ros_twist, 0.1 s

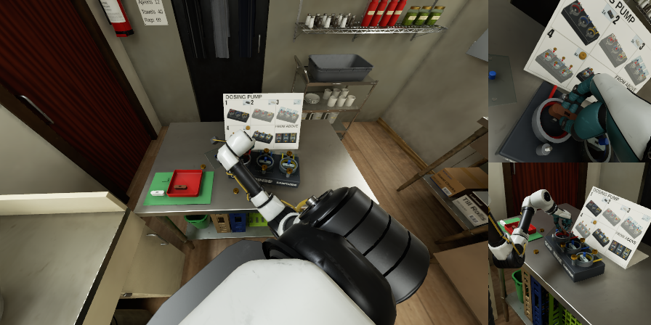R 462 -389 116, 6 -7 -100, 65 -76 9, 11, tips 15 34 124, 23 59 125, 7 60 124, -10 40 59, -21 40 54. Base. Head -40 50. Camera 50 -54 683, 49 -41 -77, -64 -77 0

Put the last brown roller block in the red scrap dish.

twist: {linear: {x: -0.001, y: 0.000, z: 0.066}, angular: {x: 0.00, y: 0.00, z: 0.00}}
gripper: {position: 0.000}
thumb: {thumb_x: 0.000, thumb_y: 0.000, thumb_z: 0.000}
index: {index_x: 0.000, index_y: 0.000, index_z: 0.000}
middle: {middle_x: 0.000, middle_y: 0.000, middle_z: 0.000}
ring: {ring_x: 0.000, ring_y: 0.000, ring_z: 0.000}
little: {little_x: 0.000, little_y: 0.000, little_z: 0.000}
cmd_vel: {linear: {x: 0.000, y: 0.000}, angular: {z: 0.00}}
head: {pan: 0.00, tilt: 0.00}
